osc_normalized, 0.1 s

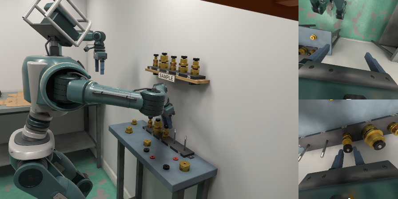R 547 -159 86, 34 3 -94, -8 100 1, 30. L 303 287 312, 0 0 -100, 0 100 0, 110. Base. Camera -49 -1029 494, 46 85 -25, 88 -47 6

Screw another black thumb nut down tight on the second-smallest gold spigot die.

[-0.020, 0.001, 0.002, 0.002, 0.017, 0.051, 0.46, 0.000, 0.000, 0.000, 0.000, 0.000, 0.000, -1.00, 0.000, 0.000, 0.000]
